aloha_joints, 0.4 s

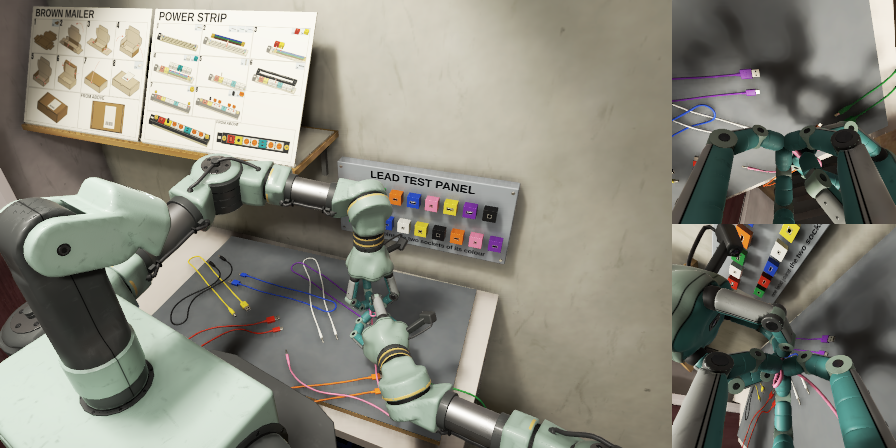R joints 66 42 -98 128 -8 -51 -77, 502 -6 128, 70 69 -19, -13 -14 -98, 3, tips 0 -11 132, 4 3 133, -11 5 133. L joints 99 13 -102 83 -104 95 -38, 517 9 121, -7 -6 -100, 21 -98 4, 1, tips 0 8 132, 7 -4 132, -7 -5 132. Torso joints 324. Base. Camera -73 -357 799, 66 50 -56, 57 -82 -6
[1.725, 0.222, -1.784, 1.450, -1.817, 1.657, -0.671, 0.00, 0.000, 0.008, 0.132, 0.007, -0.004, 0.132, -0.007, -0.005, 0.132, 1.150, 0.740, -1.715, 2.239, -0.141, -0.899, -1.350, 0.02, 0.000, -0.011, 0.132, 0.004, 0.003, 0.133, -0.011, 0.005, 0.133, 0.324, 0.000, 0.000, 0.000]

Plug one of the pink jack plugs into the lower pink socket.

[1.724, 0.223, -1.784, 1.451, -1.817, 1.656, -0.670, 0.00, 0.000, 0.006, 0.130, 0.003, -0.002, 0.129, -0.004, -0.001, 0.129, 1.149, 0.740, -1.715, 2.239, -0.141, -0.899, -1.349, 0.15, 0.000, -0.018, 0.133, 0.017, 0.010, 0.133, -0.016, 0.009, 0.132, 0.324, 0.000, 0.000, 0.000]
